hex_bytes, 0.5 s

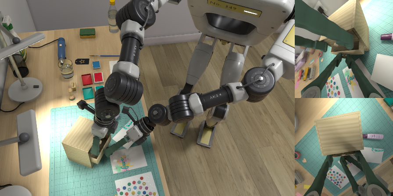R -130 865 506, -16 99 6, 36 0 93, 80. L -104 923 494, -76 58 -29, 26 68 69, 13. Camera 993, 4 77 64, 100 -5 0

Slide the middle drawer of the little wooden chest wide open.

9A780084B8008008005A27F77F37F5800800800EA3
